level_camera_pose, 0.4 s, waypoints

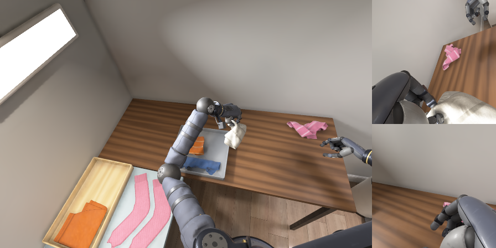R 531 814 423, -69 70 18, 10 -16 98, 17, tips 15 24 124, 15 69 125, 6 43 74, -10 40 66, -22 39 59. L 138 719 544, 16 99 6, -92 17 -34, 0, tips 16 -39 123, 16 -56 124, 7 -45 63, -10 -43 56, -22 -42 51. Base. Camera 972, -11 78 61, 99 14 0
R633703356431570518510484598017t500500500i500500500m500500500r500500500l500500500 L534680386516599506408517466000t500500500i500500500m500500500r500500500l500500500 B500500500

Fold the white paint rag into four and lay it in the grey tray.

R626699354417553518515490598017i501500500m500500499r500500499l501500500 L550678377516598506408518466000t502475488i505525487m500500501
